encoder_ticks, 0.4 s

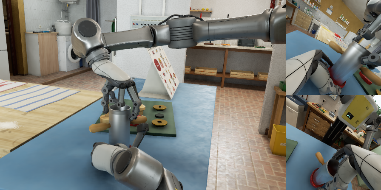R joints 75 41 -73 64 -62 102 57, 590 -135 137, 0 2 -100, -95 32 1, 73, tips 11 6 134, 25 95 136, 7 95 135, -11 44 71. L joints 30 23 -61 97 1 -24 117, 592 -122 26, -2 -92 -39, -100 1 4, 46, tips 12 -8 134, 16 -91 135, 7 -48 67, -11 -47 60. Torso joints 780. Base. Camera 394 512 381, 19 -94 -27, -98 -21 4
2897,2510,1214,2776,1340,3212,2698,73,11,6,134,25,95,136,7,95,135,-11,44,71,2389,2315,1352,3155,2055,1775,3375,46,12,-8,134,16,-91,135,7,-48,67,-11,-47,60,780,0,0,2048

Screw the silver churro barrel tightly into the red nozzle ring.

3098,2441,902,2790,1331,3247,2201,73,11,6,134,25,96,136,7,95,135,-11,44,71,2389,2316,1352,3157,2054,1774,3376,31,11,-32,132,18,-68,133,7,-48,68,-11,-46,60,779,0,0,2048
